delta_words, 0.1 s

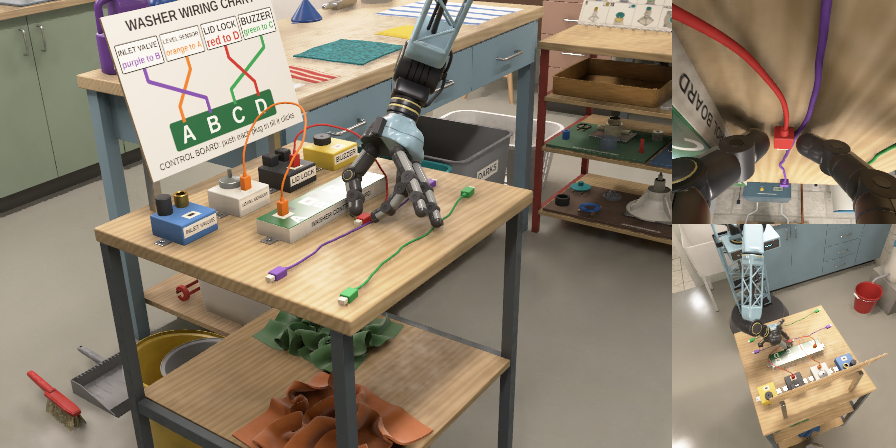R 30 596 1378, -38 79 -48, 78 -1 -62, 23, tips 0 -25 176, 30 124 157, 0 21 178, -30 124 157. Base. Camera 619, -2 41 91, 100 5 0

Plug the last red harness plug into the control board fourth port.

R right 1 down 2 near 1 tipaway 0 close 9t500505499i500500500m500495500r500500500 B500500500
